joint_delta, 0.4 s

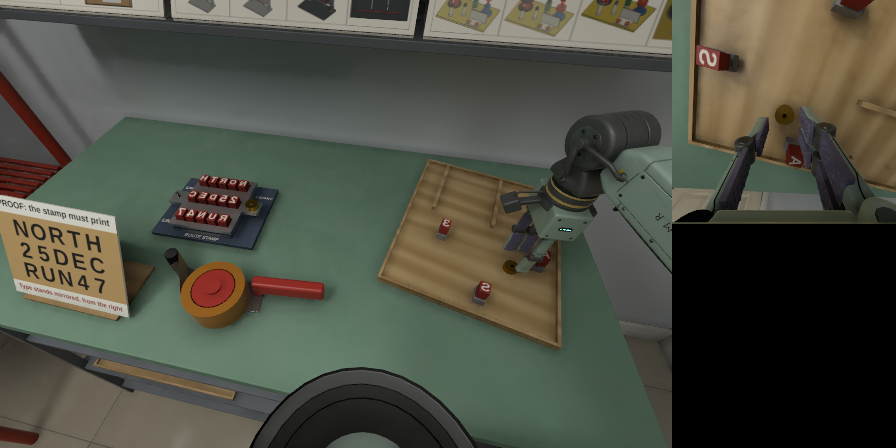R joints 86 95 -82 108 -83 97 -71, 628 -253 860, -1 -1 -100, 100 6 -1, 36. Torso joints 608. Base. Head 12 49. Camera 232 16 1334, 64 14 -76, 21 -98 0

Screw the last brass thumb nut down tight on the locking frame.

R504478471510471476503500 B500500500
